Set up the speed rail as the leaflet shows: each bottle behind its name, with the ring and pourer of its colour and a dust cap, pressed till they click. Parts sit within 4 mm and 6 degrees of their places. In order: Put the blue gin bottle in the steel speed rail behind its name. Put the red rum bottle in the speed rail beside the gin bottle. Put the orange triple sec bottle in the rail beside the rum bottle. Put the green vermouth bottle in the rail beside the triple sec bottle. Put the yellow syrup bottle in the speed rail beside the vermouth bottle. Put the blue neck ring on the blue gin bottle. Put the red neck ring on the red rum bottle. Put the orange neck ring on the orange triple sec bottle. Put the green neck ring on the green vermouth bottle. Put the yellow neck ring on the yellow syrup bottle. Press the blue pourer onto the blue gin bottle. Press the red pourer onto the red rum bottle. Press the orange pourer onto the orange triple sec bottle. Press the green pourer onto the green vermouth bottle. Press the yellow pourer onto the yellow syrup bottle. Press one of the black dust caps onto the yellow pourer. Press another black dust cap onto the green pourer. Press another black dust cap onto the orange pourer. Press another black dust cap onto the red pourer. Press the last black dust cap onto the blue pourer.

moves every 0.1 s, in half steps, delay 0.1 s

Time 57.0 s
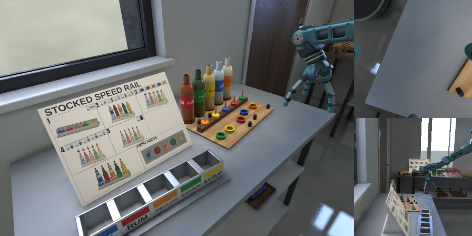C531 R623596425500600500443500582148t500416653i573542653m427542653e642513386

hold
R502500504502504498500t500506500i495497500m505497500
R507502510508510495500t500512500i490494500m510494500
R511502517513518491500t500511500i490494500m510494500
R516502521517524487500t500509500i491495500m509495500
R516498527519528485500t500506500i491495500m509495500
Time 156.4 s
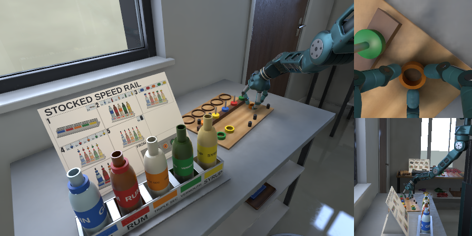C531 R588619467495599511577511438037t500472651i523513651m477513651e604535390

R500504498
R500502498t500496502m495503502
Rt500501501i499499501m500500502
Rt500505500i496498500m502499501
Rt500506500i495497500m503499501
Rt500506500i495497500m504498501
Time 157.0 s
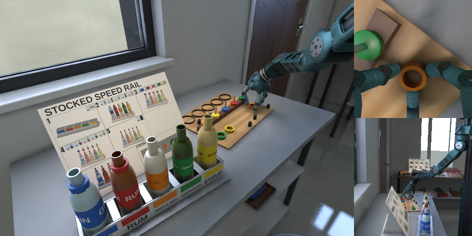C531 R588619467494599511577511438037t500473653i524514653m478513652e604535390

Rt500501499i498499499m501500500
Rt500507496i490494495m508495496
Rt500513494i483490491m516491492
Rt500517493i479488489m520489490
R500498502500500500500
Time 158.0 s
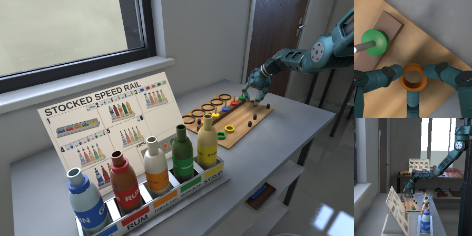C531 R586611465494599511579511440032t500475652i521512652m479512651e603541383

R439444430500472500500
R428456421498466498500
R426460419498464498500
R424460419498464500500
R426460419498464500500
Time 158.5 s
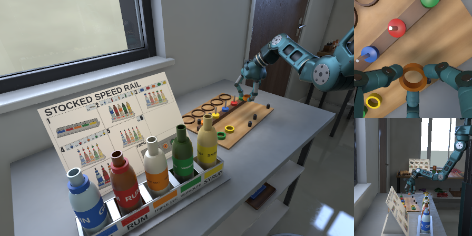C531 R570597447493599509592510462032t500475652i521512652m479512651e598549369

R426460419498464500500
R424460419498464500500
R424458419498466500500
R424456419498466500500
R426456421498472500500
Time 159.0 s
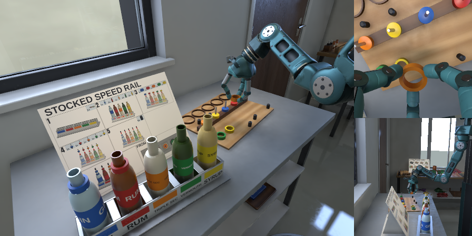C531 R551586426491599507599510492032t500475652i521512652m479512651e593552361

R426454421498480500500
R426454421498484500500
R426454421498486500500
R426454423498486500500
R426454423498486500500
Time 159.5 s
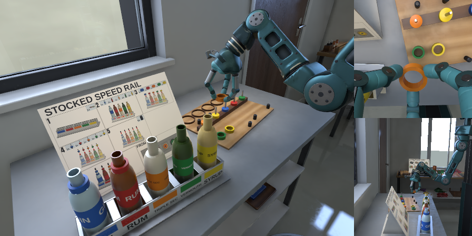C531 R532575406490599505599509509032t500476652i521512652m479512651e586552357

R426456421498486500500
R428462417498486500500
R430468415498488500500
R429470413498492500500
R431476411500494500500
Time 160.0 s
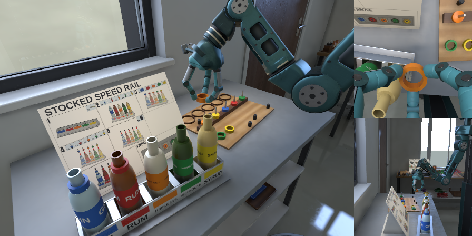C531 R513565385491600503598509520032t500476652i521512652m479512651e575550354

R431480409500496500500
R433486407498496500500
R433490407498496500500
R435492405
R435492405500498500500
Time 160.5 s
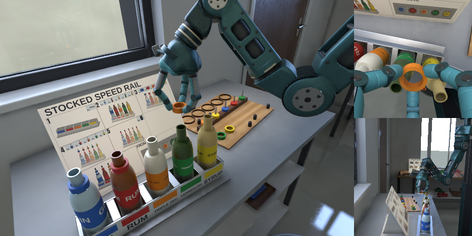C531 R495561361492600502597508524032t500476652i521512652m479512651e564546345

R439498412500496500500
R446506422
R464518449
R484528475
R498524494
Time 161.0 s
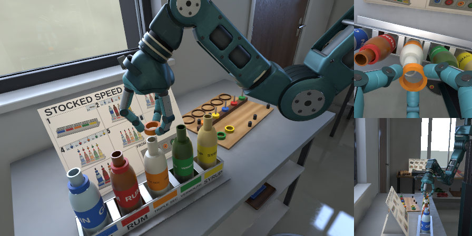C531 R482562342492600502596507525032t500476652i521512652m479512651e558544338

hold
hold
hold
R498502500500500504500
R500508500500500506500
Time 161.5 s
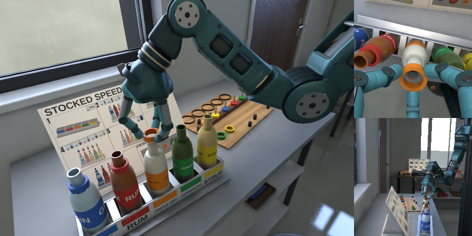C531 R482565342491600502596508525032t500476652i521512652m479512651e559545338

R502522500
R502536500500500502500
R500546500
R500546500
R500536500
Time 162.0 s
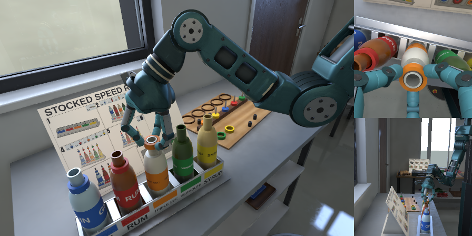C531 R482573342489599502596510525032t500476652i521512652m479512651e564548337

R500524500
hold
hold
Rt500512495i485491493m514492493
R498502500t500504499i495497498m505497498
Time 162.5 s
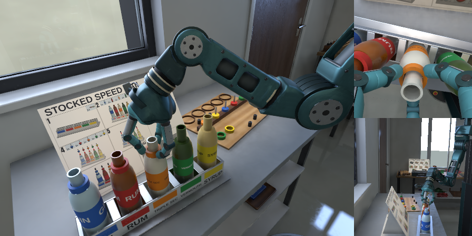C531 R482576342488599502596511525032t500475652i521512652m479512651e565548337

R498500500t500499500i501500500m499500500
R498496500t500499500
R500484500t500498500i501501500m499501500
R500466500t500498500i502501500m498501500
R500438502t500495500i505503500m495503500
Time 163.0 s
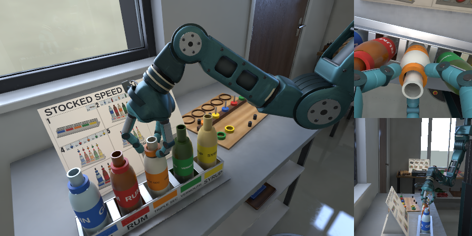C531 R482572342489599502596510525039t500472652i524514652m477513652e564547337

R503418508t500495500m495503500
R510424527t500496500
R520448553498500498500i502501500m498501501
R528478578498500496500m499501501
R535500596
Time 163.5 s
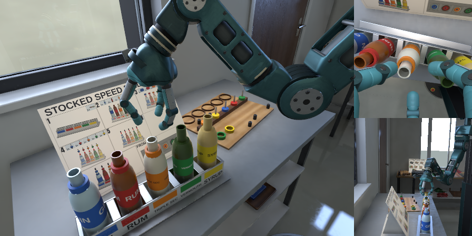C531 R485558351489599501596510525049t500467652i529516652m472516653e558544343

R541516599500500496500
R547526597500498496500
R551538588500498494500
R554548580500496496500
R555558570500496496500
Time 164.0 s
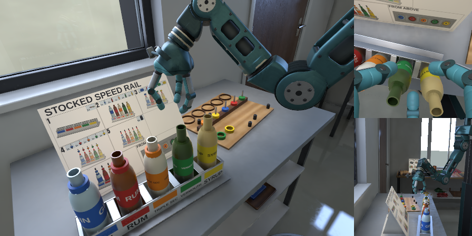C531 R498566375493600500596507527050t500467652i529517652m471516653e567546353

R557564566500496496500
R559568562500496496500
R561568560500496496500
R563568560
R564568557502500496500
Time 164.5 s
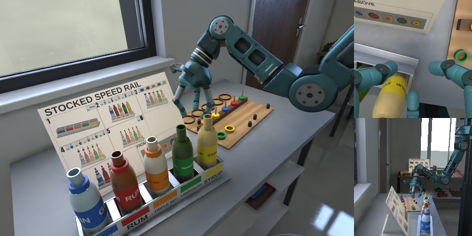C531 R513583391495600499595505530050t500467652i529517652m471516653e578550356

R566566555502504496500
R568564555500510496500
R568564553500514496500
R568566551500514496500
R559572544502510496500
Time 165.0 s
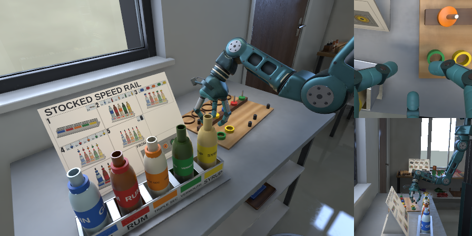C531 R531600405498600499597502522050t500467652i529517652m471516653e586552357

R547576533502508498500
R525564518
R509544507500502498500
R500522502
hold
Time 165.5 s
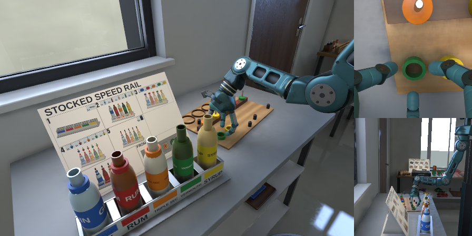C531 R537614410500600499598500519050t500467652i529517652m471516653e588552358

hold
hold
R502510498502502502500t500501500i499499500m502499500
R504522498t500505499i493496498m507496498
R504530498t500502500i498499500m502499500
R500526502t500504499i495497498m506497498
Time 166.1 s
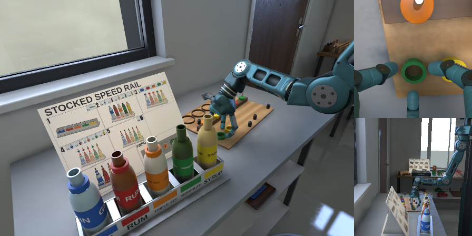C531 R538617410500600500598500518043t500470652i525515652m475514652e589553357

R500518502t500500501i501501501m498501501
hold
R500500500
Rt500503500i499499500m502499500
Rt500506500i496498500m504498500
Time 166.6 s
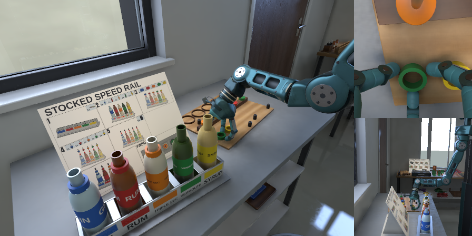C531 R538620410499600500598500518042t500471653i526515652m475514652e589553357

Rt500506500
Rt500506500i496498500m504498500
Rt500504499i496498499m504498499
Rt500509496i488493495m512493495
Rt500515492i481489490m519489490
Rt500516492i479488489m521488489
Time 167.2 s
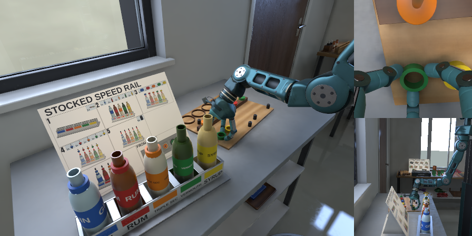C531 R538620410499600500598500518033t500476653i522513652m478512652e589553357

R500498500
R500482500i480489490
R498462498
R485436487500496500500
R468418472500492500500
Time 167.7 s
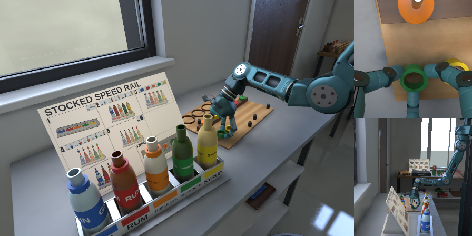C531 R537615410499600500598501518032t500477652i522513652m479512652e589553356

R449416456500488500500
R436424447500486498500
R431426441500484498500
R434422443498484500500
R440418444498488500500
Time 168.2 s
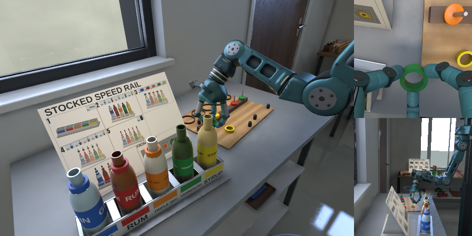C531 R523594397500600501596500529032t500477652i522513652m479512652e582552355

R444412448498492500500
R448410448498492500500
R450410444
R455420431
R458432417500504500500
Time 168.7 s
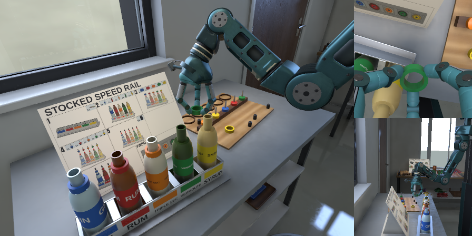C531 R509571383500600500593500536032t500477652i522513652m479512652e570547355

R465448404500510500500
R470462396500518500500
R478480397498520500500
R481494411498518500500
R488514443
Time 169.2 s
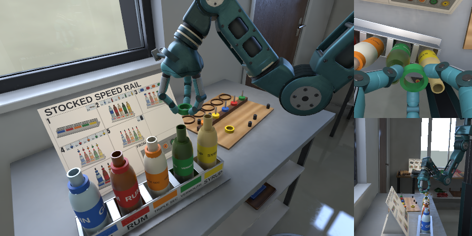C531 R501561358500600500597500524032t500477652i522513652m479512652e565547345

R494526474500504500500
R500522494
R500510500
hold
hold
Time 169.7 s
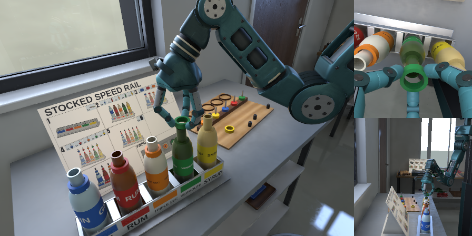C531 R500565353500600500598500521032t500477652i522513652m479512652e567548342

R496504500
R494510500
R496522500
R500536500
R500544500
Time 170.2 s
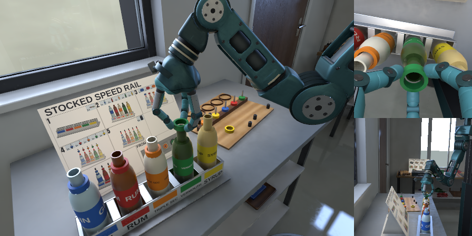C531 R499568353500600500598500521032t500477652i522513652m479512652e568549342

R500546500
R500536500
R500524500
R500510500
hold
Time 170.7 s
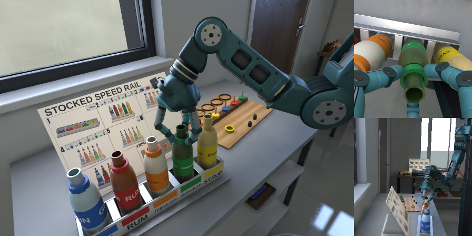C531 R499577353500600500598500521032t500477652i522513652m479512652e572551341

hold
R500504500500500500500t500515494i480490490m520490489
Rt500511496i484492493m516492493
R500502500t500504499i494497498m505497498
R500500500t500499500i501500500m499500500
hold
R500496500t500498499i501501500m499501500
R500482500i502501500m498501500
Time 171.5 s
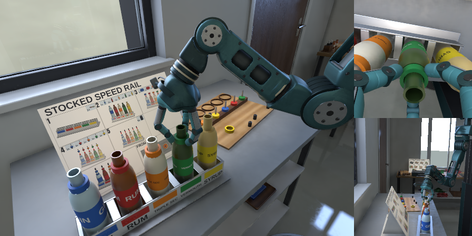C531 R499576353500600500598500521037t500475652i524514652m477513652e572551341

R500464500t500494500i505503500m495503500
R500436502t500493500i505503500m495503500
R505418508i503502500
R518432533500496500500t500497500
R534460560500490500500
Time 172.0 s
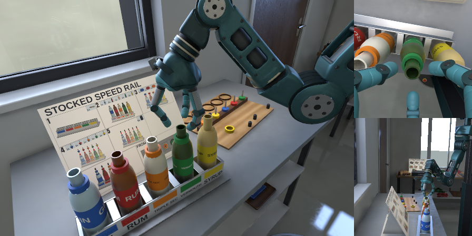C531 R500561355499600501597501522049t500467652i529516652m472516652e565548344

R548486583500488498500
R557498592500486498500
R561514594500484500500
R563530588500484500500
R564550575500484498500
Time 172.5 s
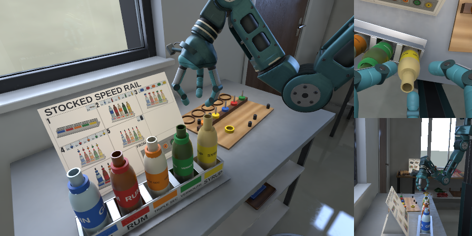C531 R515562378499600500594501535050t500467652i529516652m472516652e572548355

R563564568500484498500
R563572560500484500500
R560576558500486500500
R559576560502490498500
R557576564
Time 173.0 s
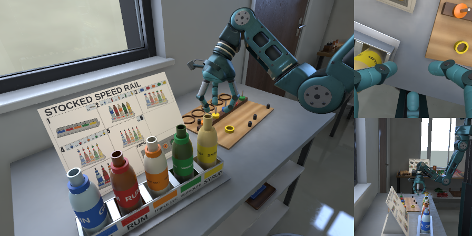C531 R531581394499600500589501546050t500467652i529517652m472516652e584552356

R553572568502512500500
R551572570500526500500
R548568575500534500500
R546568577502536500500
R539572571502534500500
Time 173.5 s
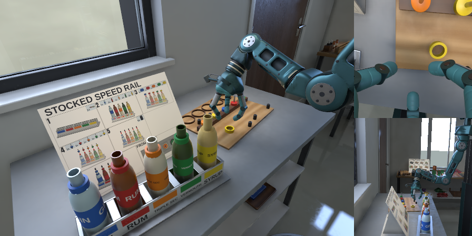C531 R544599412499600499596501527050t500467652i529517652m472516652e590552359

R532576558502528500500
R519564535502516500500
R507546514
R498524502
hold
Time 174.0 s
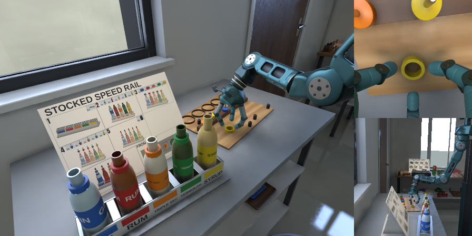C531 R548614421499600500599501514050t500467652i529517652m472516652e591551362

hold
hold
R500512500t500502500i498499500m502499500
R502524500500500498500t500501500
R502530498t500506498i491495497m509495497
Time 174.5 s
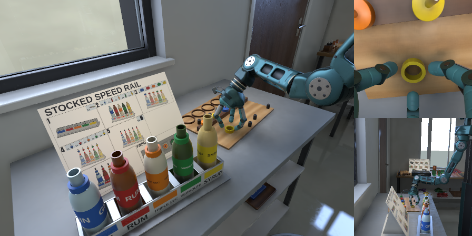C531 R548616421500600500599500514047t500468652i527516652m473516652e591551362

R500526498t500499500i499500500m501500500
R500518500t500505499i493496498m507496498
Rt500499502i503502502m497502502
Rt500502500i497498499m503498499
Rt500500501i500500501m500500501
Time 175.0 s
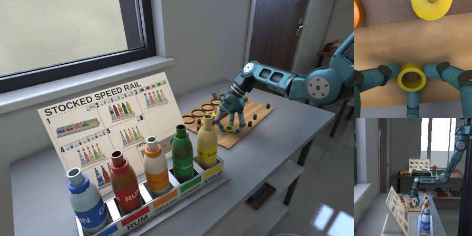C531 R549620420500600500599500514039t500471652i523514652m477513652e591551363

Rt500504501i497498501m503498501
hold
Rt500501500i496498500m504498500
Rt500504498i495497498m505497498
Rt500511495i488493494m512493494
Rt500517493i481489490m519489490
Rt500517493i480489489m519489489
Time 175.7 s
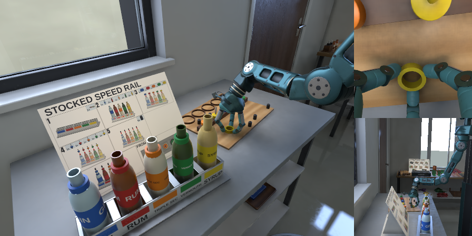C531 R549620420500600500599500514033t500473652i521512652m479512652e591551363

R500496500
R500484500
R498468498
R489442487500494500500
R478424472500488500500
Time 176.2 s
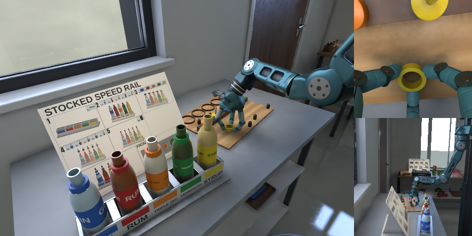C531 R548615420500600500599500514032t500474652i520512652m480512652e591551362

R466418452500482500500
R458422441500480500500
R455424433
R457424433
R461422431498502500500
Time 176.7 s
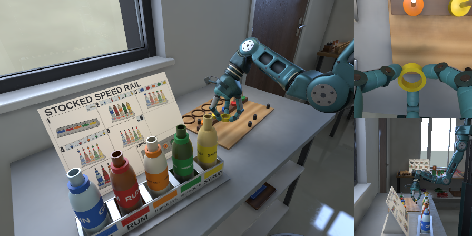C531 R539595406500600501596500527032t500474652i520512652m480512652e589553355

R463424431498506500500
R465424430498510500500
R465422430498510498500
R463422431498510500500
R463424431498510500500
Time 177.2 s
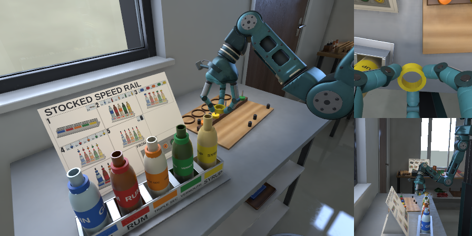C531 R529574389500600501598499521032t500474652i520512652m480512652e584553352

R462434425498508500500
R460446419500506500500
R460470419500502500500
R465490428
R479512453
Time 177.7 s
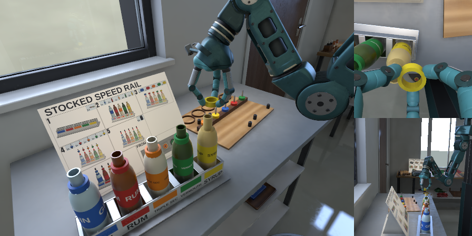C531 R519561369500600501599500516032t500474652i520512652m480512652e576551348

R490524479
R498520494
hold
hold
hold
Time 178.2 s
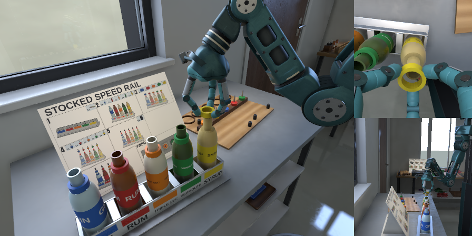C531 R517565364500600500599500516032t500474652i520512652m480512652e577552345

R502502500
R504506500500500502500
R506512502
R504518502500500502500
R502528500
